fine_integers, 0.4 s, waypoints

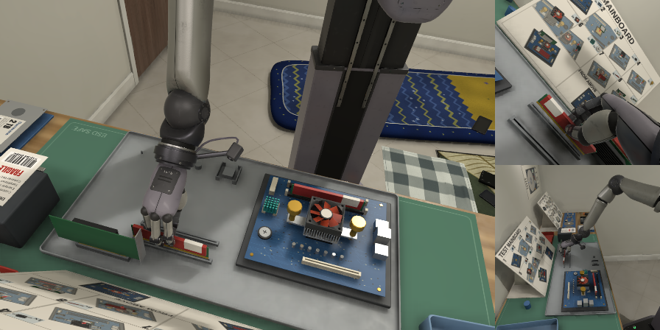R 513 -443 851, 19 -6 -98, 95 -26 20, 3, tips 13 31 104, 20 46 105, 5 46 105, -8 34 50. Base. Camera 832 -347 1361, -69 4 -73, 0 100 6
51251,-44301,85129,23692,18017,1727,262,1285,3124,10381,1990,4649,10469,511,4642,10469,-837,3372,5034,0,0,0

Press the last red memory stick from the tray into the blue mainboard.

51219,-44331,85925,23682,18022,1707,38,1359,3684,10215,1883,4468,10412,492,4344,10331,-836,3473,4808,2,13,1
